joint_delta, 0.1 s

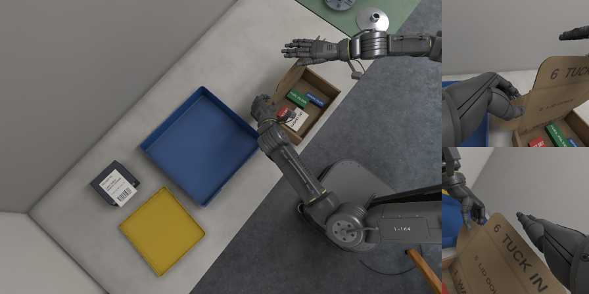R joints 46 15 -51 92 21 -54 30, 611 45 1121, 31 24 -92, 81 44 39, 24, tips 47 87 63, 23 120 81, 3 127 89, -15 122 82, -34 104 71. L joints 36 35 -34 73 82 -43 17, 630 177 1048, 0 -74 -67, -100 0 0, 14, tips 13 -25 105, 18 -51 106, 3 -53 105, -10 -52 102, -23 -55 92. Torso joints 909. Base. Camera 493 603 1986, 16 -21 -96, -77 -64 1

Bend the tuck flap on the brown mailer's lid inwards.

R500500500501500500500501t501500500i500501500m500503497r500500500l500500500 L500500500500500500500491t500496500i500506500m500505500r500506500l500505500 B500500500
